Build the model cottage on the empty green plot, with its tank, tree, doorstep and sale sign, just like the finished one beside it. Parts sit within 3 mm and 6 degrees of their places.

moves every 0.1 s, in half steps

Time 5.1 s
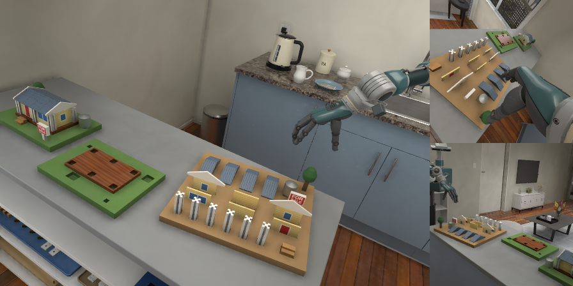C532 R593610441500600500400500509096t515488623i521606624m504606625r487607622l472604602e693548469

R501498496
B499499501
B497497505
R501500498 B495493510
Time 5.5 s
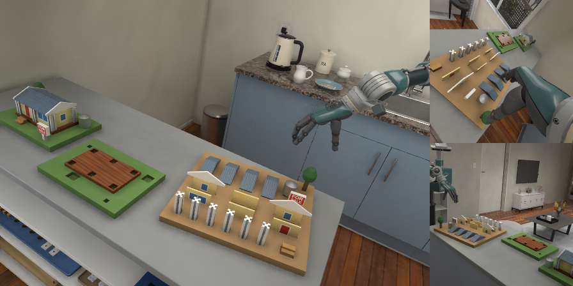C532 R593609440500600500400500508096t515488623i521606624m504606625r487607622l472604602e693548470

B492489516
B490485521
B487482526
B485478530
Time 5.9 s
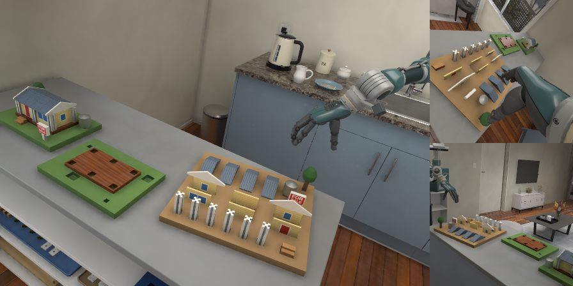C532 R592610441500600500400500502096t515488623i521606624m504606625r487607622l472604602e691548475

B482475535
B480472540
B478469545
B477466548
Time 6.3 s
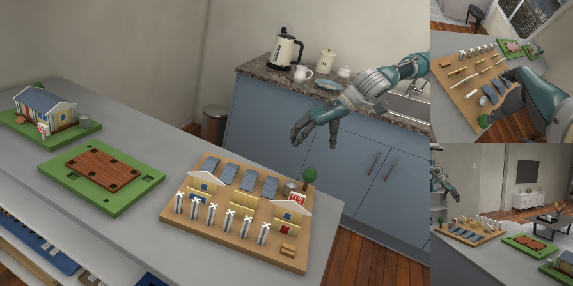C532 R592610440500600500401500490096t515488623i521606624m504606625r487607622l472604602e685548486

B475463552
B474460556
B472457560
B470455563
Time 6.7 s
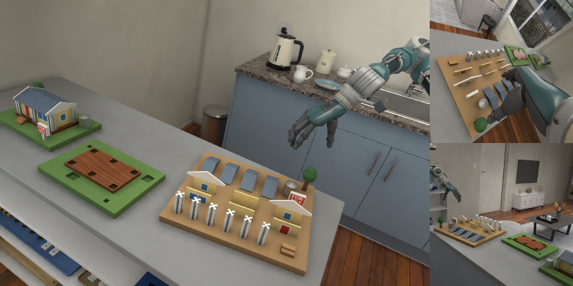C532 R590610439500600500404500473096t515488623i521606624m504606625r487607622l472604602e675548500

B469453566
B468451568
B467449570
B466448573
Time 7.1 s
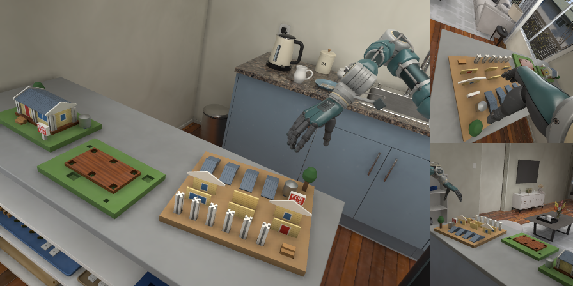C532 R589610438500600500411500454096t515488623i521606624m504606625r487607622l472604602e660548515

B465447575
B464445576
B464444577
B464444577
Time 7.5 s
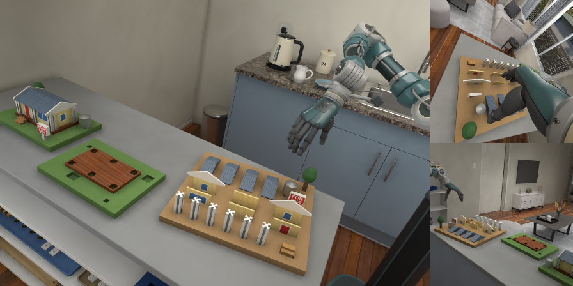C532 R588609437500600500424500435096t515488623i521606624m504606625r487607622l472604602e641548527

B464444578
B464444578
B464444578
B465445576
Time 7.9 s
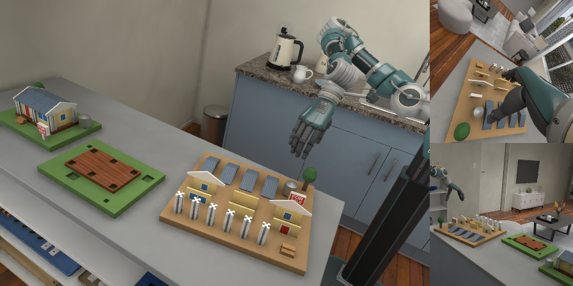C532 R588609435500600500441500419096t515488623i521606624m504606625r487607622l472604602e618548535

B465446575
B466447574
B466448573
B467449571
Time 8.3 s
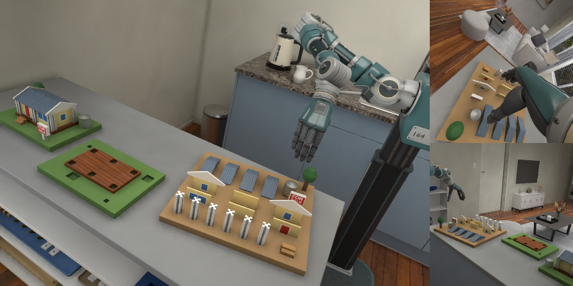C532 R587609433500600500460500408096t515488623i521606624m504606625r487607622l472604602e595548537

B468451568
B469454565
B470456562
B472458559
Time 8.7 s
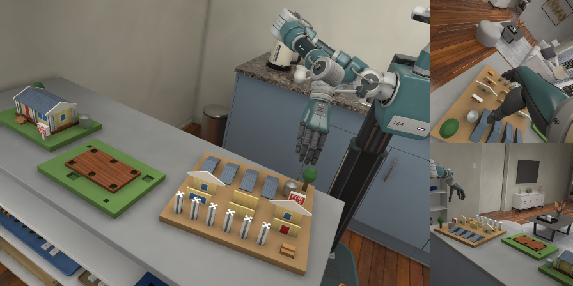C532 R587609432500600500478500402096t515488623i521606624m504606625r487607622l472604602e574548535

B474460556
B475464552
B477467548
B479470543
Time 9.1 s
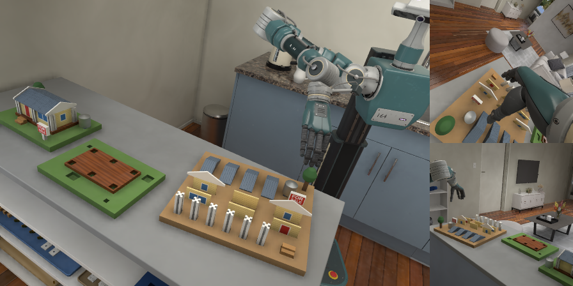C532 R588609430500600500493500400096t515488623i521606624m504606625r487607622l472604602e559548530

B481472539
B483476534
B485479529
B487483524
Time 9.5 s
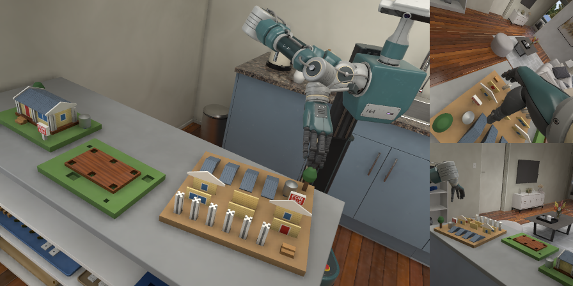C532 R588610430500600500503500400096t515488623i521606624m504606625r487607622l472604602e549548526

B490486520
B493490515
B495494510
hold
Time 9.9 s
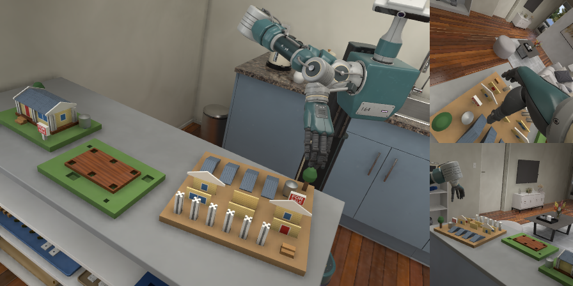C532 R588610429500600500507500400096t515488623i521606624m504606625r487607622l472604602e544548524

hold
hold
hold
hold
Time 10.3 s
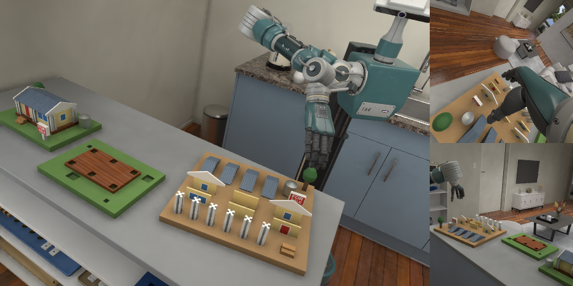C532 R588610429500600500507500400096t515488623i521606624m504606625r487607622l472604602e544548524

hold
hold
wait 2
B498496500
B495491499
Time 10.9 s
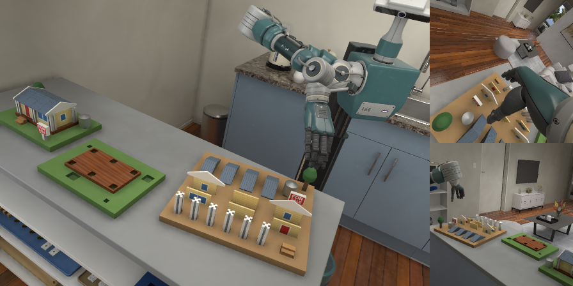C532 R588610429500600500507500400096t515488623i521606624m504606625r487607622l472604602e544548524

B492484499
B490479498
B488474498
B485470497
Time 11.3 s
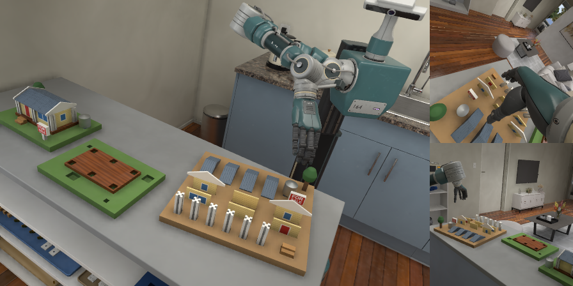C532 R579610433500600500506500400096t515488623i521606624m504606625r487607622l472604602e536548528

B483465497
B481462497
B479458497
B478455497
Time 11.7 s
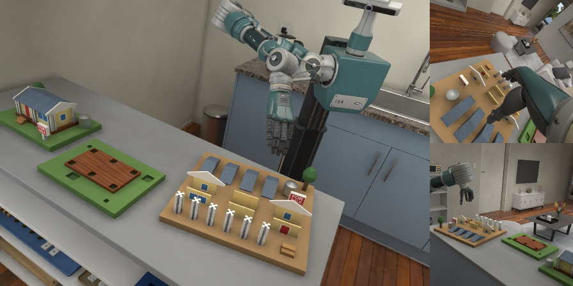C532 R562610441500600500505500400096t515488623i521606624m504606625r487607622l472604602e519548536

B477453496
B476452496
B475450496
B474449496
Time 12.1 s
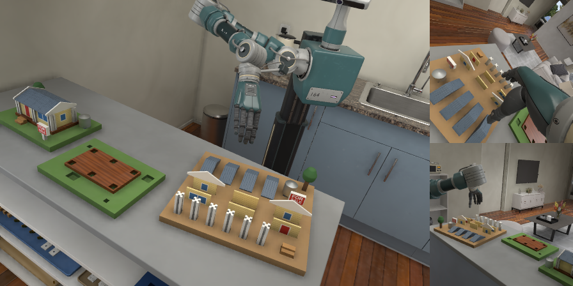C532 R539610451500600500504500400096t515488623i521606624m504606625r487607622l472604602e498548547

B474449496
B475450496
B476452496
B477454496
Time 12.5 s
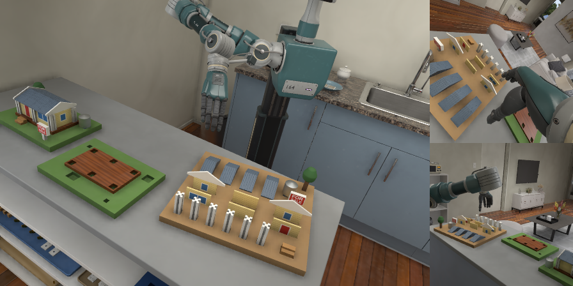C532 R516610462500600500503500400096t515488623i521606624m504606625r487607622l472604602e476548558

B478456497
B480459497
B482462497
B484466497
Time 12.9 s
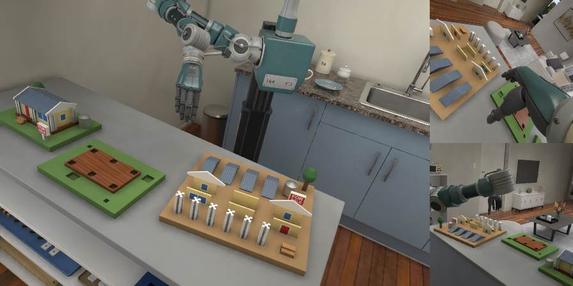C532 R497610472500600500502500400096t515488623i521606624m504606625r487607622l472604602e458548568

B486471498
B488476498
B490481498
B493486499
